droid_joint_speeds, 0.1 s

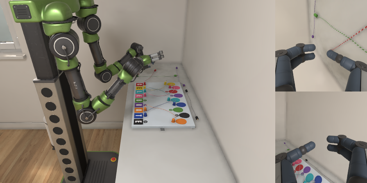R joints -15 0 137 60 -73 34, 518 37 1245, 82 55 13, 49 -81 32, 25, tips 0 -22 129, 12 21 130, -12 21 131. L joints 40 3 117 -5 -100 -23, 494 540 971, 75 38 -55, -58 -3 -81, 25, tips 0 21 129, 12 -21 131, -12 -21 131. Torso joints 647. Base. Camera 424 -1072 1629, -3 87 -50, 100 2 -3

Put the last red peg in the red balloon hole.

[0.00, 0.00, 0.00, 0.00, 0.00, 0.00, 0.80, 0.000, 0.000, 0.000, 0.000, 0.000, 0.000, 0.000, 0.000, 0.000, 0.03, 0.30, -0.33, -0.35, -0.07, -0.74, 0.80, 0.000, 0.000, 0.000, 0.000, 0.000, 0.000, 0.000, 0.000, 0.000, 0.000, 0.000, 0.000, 0.00]
